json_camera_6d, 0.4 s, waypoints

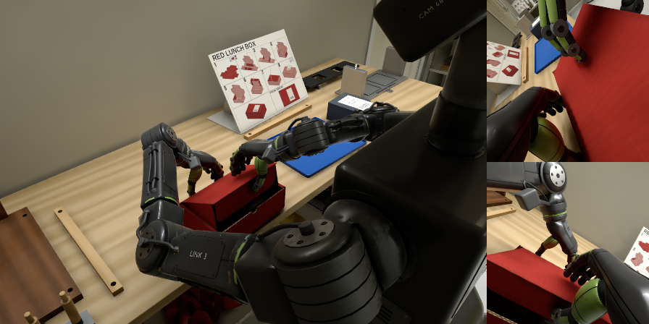R 3 40 890, -28 76 59, -69 -59 43, 52, tips 15 10 125, 21 77 125, 4 78 126, -13 78 122, -27 80 109. L -102 72 983, 2 82 57, -71 42 -57, 80, tips 15 1 125, 20 -94 125, 4 -94 125, -12 -95 121, -27 -92 108. Base. Camera 1482, -3 -81 -58
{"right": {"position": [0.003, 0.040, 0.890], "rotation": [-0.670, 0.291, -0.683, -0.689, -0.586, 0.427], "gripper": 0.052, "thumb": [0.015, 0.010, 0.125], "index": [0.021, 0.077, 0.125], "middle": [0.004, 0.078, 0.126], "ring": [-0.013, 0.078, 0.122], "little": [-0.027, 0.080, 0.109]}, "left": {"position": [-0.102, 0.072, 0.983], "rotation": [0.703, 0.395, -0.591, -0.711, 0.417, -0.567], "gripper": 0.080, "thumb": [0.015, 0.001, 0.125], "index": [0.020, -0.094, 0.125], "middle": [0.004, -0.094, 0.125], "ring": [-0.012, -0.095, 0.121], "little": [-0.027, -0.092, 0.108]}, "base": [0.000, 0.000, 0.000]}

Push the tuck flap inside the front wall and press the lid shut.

{"right": {"position": [-0.001, 0.039, 0.895], "rotation": [-0.672, 0.289, -0.681, -0.686, -0.588, 0.428], "gripper": 0.033, "thumb": [0.015, 0.020, 0.123], "index": [0.021, 0.075, 0.125], "middle": [0.004, 0.077, 0.125], "ring": [-0.013, 0.072, 0.122], "little": [-0.027, 0.074, 0.109]}, "left": {"position": [-0.102, 0.073, 0.983], "rotation": [0.697, 0.398, -0.596, -0.717, 0.414, -0.561], "gripper": 0.079, "thumb": [0.015, 0.001, 0.125], "index": [0.022, -0.093, 0.126], "middle": [0.004, -0.095, 0.126], "ring": [-0.012, -0.095, 0.121], "little": [-0.028, -0.095, 0.106]}, "base": [0.000, 0.000, 0.000]}
